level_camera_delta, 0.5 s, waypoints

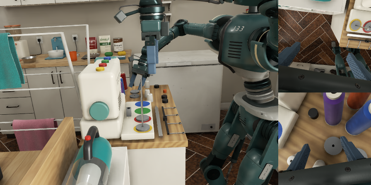R -43 413 1273, -39 87 -31, -62 0 79, 73. L 32 151 663, 0 100 0, 13 0 99, 110. Base. Camera 480, -2 33 94, 100 5 0

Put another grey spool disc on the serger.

R491523516500497500500 L500500500 B500500500
